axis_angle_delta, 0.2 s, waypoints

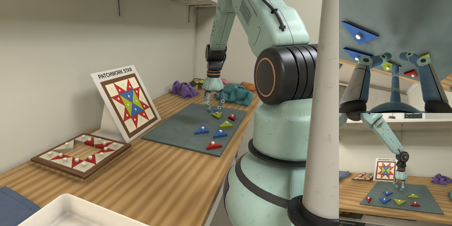R 285 -468 83, 0 1 -100, -14 -99 -1, 22, tips 0 -19 146, 16 9 147, -16 9 146. Base. Camera -2 550 419, 42 -85 -33, -90 -45 1

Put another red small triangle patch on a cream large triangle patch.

position: -3.4 -5.7 0.0; rotation: -0.06 0.02 -1.00 11.0; gripper: 2.2; thumb: 0.0 0.0 0.0; index: 0.0 0.0 0.0; middle: 0.0 0.0 0.0
